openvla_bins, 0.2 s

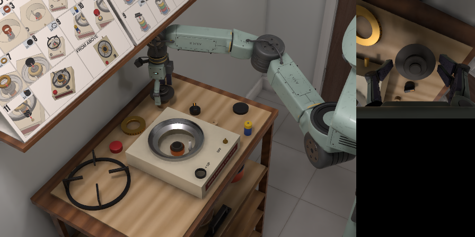R -57 -93 1702, 6 72 69, 23 -68 69, 103. Base. Camera 1172, -7 -72 -69

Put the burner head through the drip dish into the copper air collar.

128 128 128 128 128 128 162 128 128 128
